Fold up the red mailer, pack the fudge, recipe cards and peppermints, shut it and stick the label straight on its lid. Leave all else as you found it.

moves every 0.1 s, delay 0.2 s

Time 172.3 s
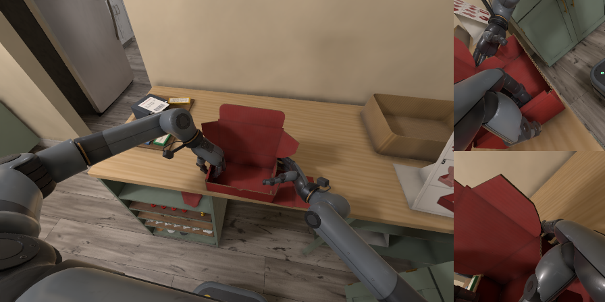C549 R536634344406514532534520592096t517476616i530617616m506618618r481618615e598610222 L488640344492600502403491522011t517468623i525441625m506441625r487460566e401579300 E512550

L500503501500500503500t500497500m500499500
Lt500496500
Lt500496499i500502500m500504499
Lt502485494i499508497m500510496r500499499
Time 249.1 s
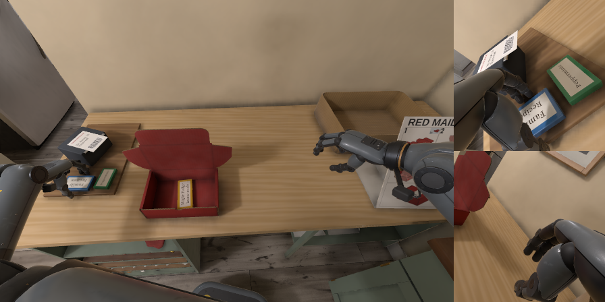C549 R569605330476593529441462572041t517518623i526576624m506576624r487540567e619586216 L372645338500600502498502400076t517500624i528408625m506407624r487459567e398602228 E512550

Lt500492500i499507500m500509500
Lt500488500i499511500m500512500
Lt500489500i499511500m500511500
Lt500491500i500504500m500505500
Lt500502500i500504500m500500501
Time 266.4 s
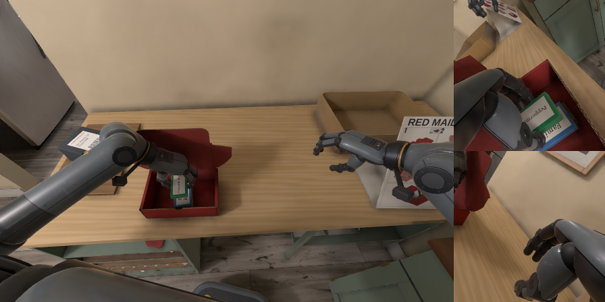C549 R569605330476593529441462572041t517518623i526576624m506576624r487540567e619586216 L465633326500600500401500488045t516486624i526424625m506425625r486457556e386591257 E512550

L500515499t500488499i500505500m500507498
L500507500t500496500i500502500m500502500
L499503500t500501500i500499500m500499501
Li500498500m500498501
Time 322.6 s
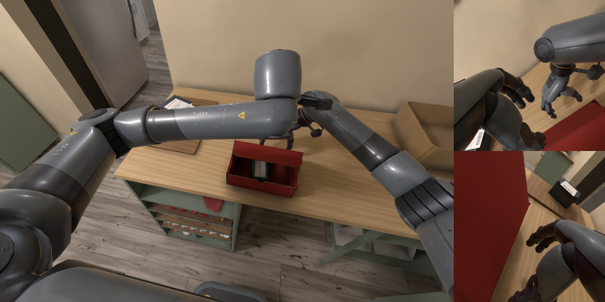C549 R547637372498600495406500535083t517497623i528596625m506597624r487540567e592580283 L532587349501600507475507403051t517487623i527419625m506420624r487460567e439570321 E512550

R498501494 L499510496499500500500
R497501489 L498521491498500500500
R497501487 L498524489497500501500
R498501488 L497524490497501501500
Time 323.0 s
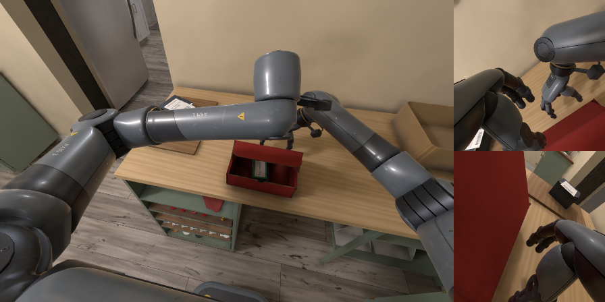C549 R547637370498600495406500535083t517497623i528596625m506597624r487540567e594581281 L532590348501600505476506403051t517487623i527419625m506420624r487460567e438573320 E512550

R498501493 L498524490497501500500
L497524490497500500500
L498520493
L499517495
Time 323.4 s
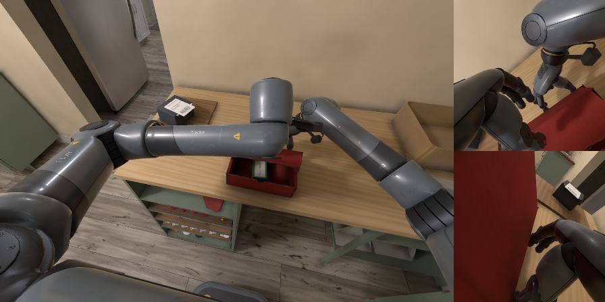C549 R546638366498600495406500535083t517497623i528596625m506597624r487540567e596582279 L531601344501600501475501403051t517487623i527419625m506420624r487460567e435578318 E512550

L500516497e497503498
R500500499 L500516499501500500500
L499514499506500499500t500495500i500502500m500502500r500500499
L499512498511500498500t500489500i500505500m500504500r500500497
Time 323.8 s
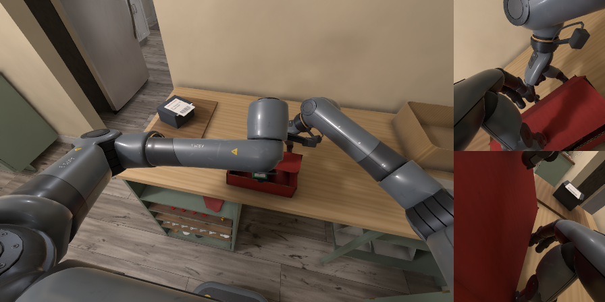C549 R546638366498600495406500534083t517497623i528596625m506597624r487540567e596582279 L531608342500600500475500403052t517488623i527419625m506420624r487460567e434580316 E512550

Rt500500501 L499511497514500497500t501481498i499508499m500508499
L498511496516500496500t501480497i499509499m500508498r500500497
L498511496517500495500t501485498m500506499r500500497
L499511496517500496500t501494500r500500497
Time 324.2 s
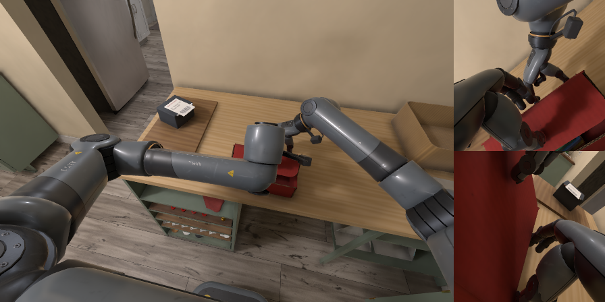C549 R546638366498600495406500534083t516496624i528596625m506597624r487540567e596582279 L530613341505598520475521405037t517479623i526425624m506425624r487460564e431583314 E512550

L498512495517500496500t500499501i500503500m500502501r500500497e496506495
Rt501500500 L498513495517500496500i500502500r500499498e497506495
L499514496517500496500t501498499e499508495
Rt502501500 L499513497516500496500t501497499e501508495
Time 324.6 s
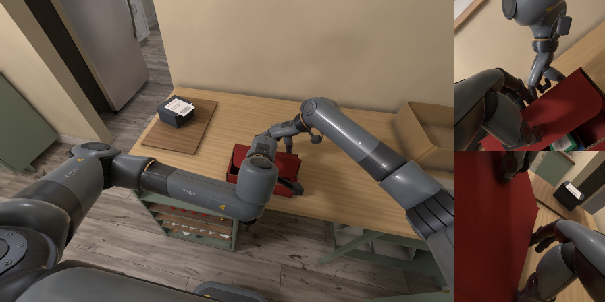C549 R546638366498600495406500534083t516496624i528596625m506597624r487540567e596582279 L530618339511589545477546414034t516478624i526428624m506428624r487460560e429586312 E512550

L499509499510500497500i500499500m500499500r500499499
Lt501499500
Lt500501500m500498500
Li500499500r500500501
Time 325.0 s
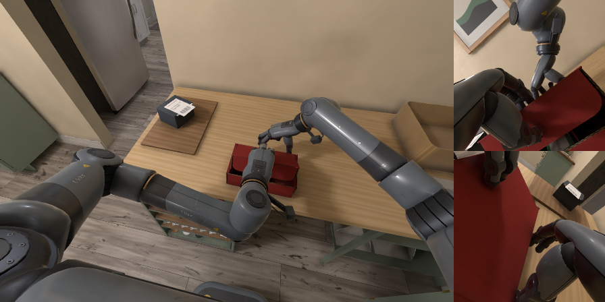C549 R546638366498600495406500534083t516497624i528596625m506597624r487540567e596582279 L530621338515581557480559422032t517477623i526428624m506428624r487458559e429589310 E512550

L500502502501500500500
Ri500501500 L499506500504500499500t501500501r500501503
L499511497506500498500t501503501i500497500m500498500r500501505
L499512496t500508501i501494500m500494500r500501505
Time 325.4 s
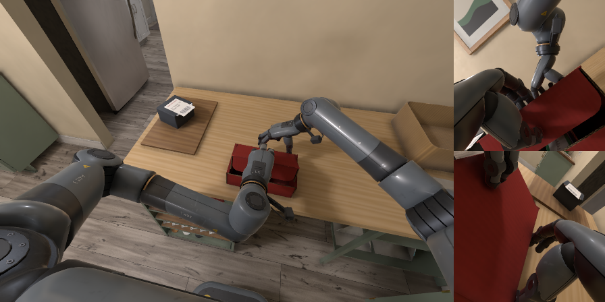C549 R546638366498600495406500534083t517497624i528596625m506597624r487540567e596582279 L529622338516579559480561423036t516479623i526426624m506426624r487458560e429589310 E512550

Rt502500500 L500509496499500501500i501494500r500501505
L502506496492499503500t500507500i500495500
L503504496486499504500i500497500m500498500e502499502
R500500500 L503503494483500504500t500501500i500499501
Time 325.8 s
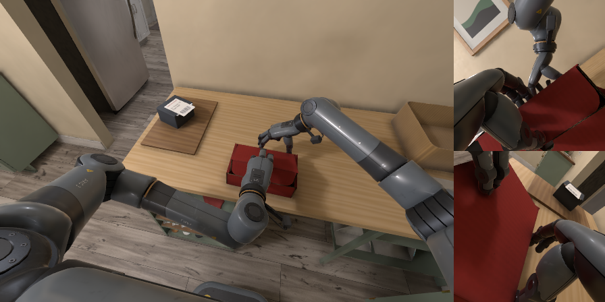C549 R546638366498600495406500534083t517497624i528597625m506597624r487540567e596582279 L530626335514582555479557420052t517487624i527419624m506419624r487460567e429591308 E512550

L504503494483500504500t500501500i500498500m500499500
Ri500499500 L503507493487501503500i500499500
L501511493492501502500
Rt500501500 L500513495495500501500i500501500
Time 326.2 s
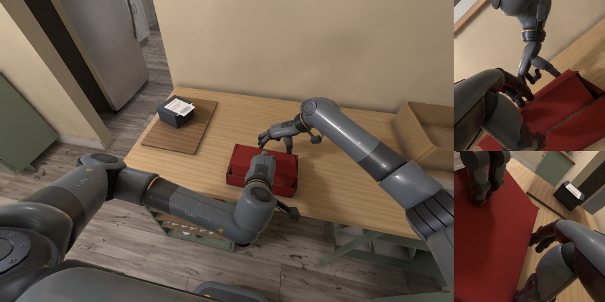C549 R546638366498600495406500534083t518497624i528596625m506597624r487540567e596582279 L530628332510593536476538410056t517488624i527416624m506415624r487460567e430591308 E512550

L499513496m500504500
Rt499500500 L499512498i500502500
R501497500t499503500i500497500m500497500 L499509499m500505500e500500500
R505483503501501500500t499508500i499492500m500491500 L500496499e500496503
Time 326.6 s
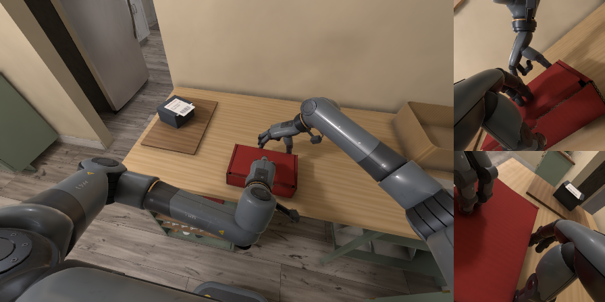C549 R545638366498600495406500534082t518497624i528596625m506597624r487540567e596582279 L530633331509594534476535409056t517488624i527417625m506415624r487460567e430593307 E512550

R512469503t500512500i499488500m500487500 L499482501t500497500i500503500e499494504
R523468492501502499500t500512500i499488500m500488500 L492477505502500500500t500492500i499508500m500506500e492491504
R532474480501503499500t500511500i499488500m500488500 L484479511506500499500t500489500i499511500m500510500e482488502
R535477475502503499500t500511500i499488500m500488500 L474483519511500497500t501493500i500503500m500504500r500500499e470485498
